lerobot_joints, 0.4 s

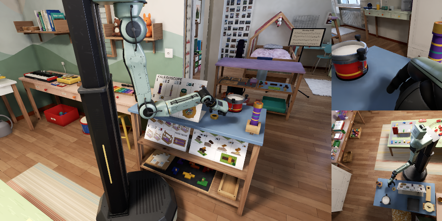R joints -4 0 103 18 -55 26, 621 145 79, 14 56 -82, 97 -23 1, 50, tips 20 9 149, 20 104 150, 8 52 89, -13 48 80. Torso joints 650. Base. Camera 109 -903 665, 12 88 -46, 99 -15 -2
{"j1.pos": -4.4, "j2.pos": 0.1, "j3.pos": 102.5, "j4.pos": 18.2, "j5.pos": -55.3, "j6.pos": 25.5, "grip.pos": 44, "thumb_x.pos": 19.9, "thumb_y.pos": 8.6, "thumb_z.pos": 148.7, "index_x.pos": 19.7, "index_y.pos": 104.1, "index_z.pos": 150.3, "middle_x.pos": 8.3, "middle_y.pos": 52.1, "middle_z.pos": 89.0, "ring_x.pos": -13.5, "ring_y.pos": 48.4, "ring_z.pos": 80.2, "t1.pos": 649.8, "forward.pos": 0.0, "left.pos": 0.0, "turn_left.pos": 0.0}

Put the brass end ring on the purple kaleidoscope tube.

{"j1.pos": -5.9, "j2.pos": -0.1, "j3.pos": 98.1, "j4.pos": 20.2, "j5.pos": -51.2, "j6.pos": 22.4, "grip.pos": 44, "thumb_x.pos": 19.8, "thumb_y.pos": 8.3, "thumb_z.pos": 148.7, "index_x.pos": 19.7, "index_y.pos": 103.9, "index_z.pos": 150.3, "middle_x.pos": 8.3, "middle_y.pos": 52.1, "middle_z.pos": 89.1, "ring_x.pos": -14.2, "ring_y.pos": 48.4, "ring_z.pos": 79.8, "t1.pos": 649.8, "forward.pos": 0.3, "left.pos": 0.0, "turn_left.pos": 0.0}
